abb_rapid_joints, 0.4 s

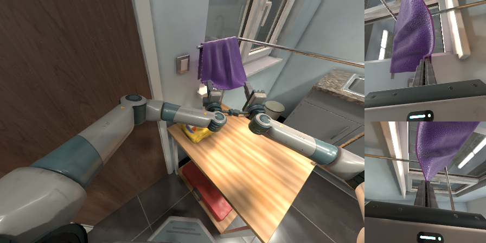R joints 51 53 -63 118 -30 -59 -1, 760 -299 1117, 99 -2 15, -15 0 99, 3. L joints 78 2 -100 93 -20 -97 8, 764 -99 1115, 99 6 15, 15 2 -99, 3. Torso joints 716. Base. Head 4 45. Camera 137 3 1443, 70 5 -71, 7 -100 0
T_ROB_R: MoveAbsJ [50.6,52.5,-63.0,117.6,-30.3,-59.3,-0.9], vmax, fine, tool0;
T_ROB_R: g_MoveTo 2.7;
T_ROB_L: MoveAbsJ [78.4,1.8,-99.6,92.6,-20.3,-97.3,7.9], vmax, fine, tool0;
T_ROB_L: g_MoveTo 3.1;
Set_torso [715.8];
Set_base [0.0,0.0,0.0];
Set_head [4.1,45.0];

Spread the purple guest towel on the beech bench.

T_ROB_R: MoveAbsJ [50.0,55.6,-62.4,125.0,-25.8,-66.1,-4.5], vmax, fine, tool0;
T_ROB_R: g_MoveTo 0.0;
T_ROB_L: MoveAbsJ [79.3,2.0,-98.3,95.2,-17.1,-97.4,6.5], vmax, fine, tool0;
T_ROB_L: g_MoveTo 0.7;
Set_base [0.1,0.1,0.0];
Set_head [4.1,45.1];
